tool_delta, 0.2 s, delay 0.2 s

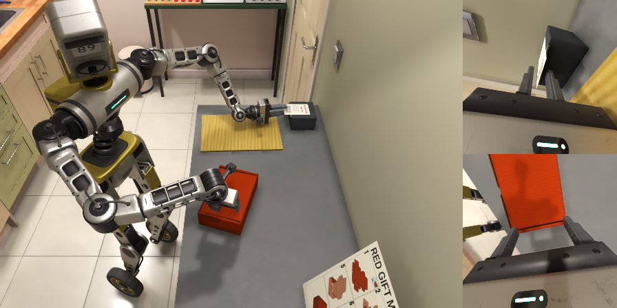R -27 915 665, 11 94 32, 95 -1 -31, 90. L 238 977 1239, 98 0 17, 0 100 -1, 24. Base. Camera 1053, 0 71 70, 100 0 0

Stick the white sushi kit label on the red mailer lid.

R500500500500500500500 L500500502500500500476 B500500500
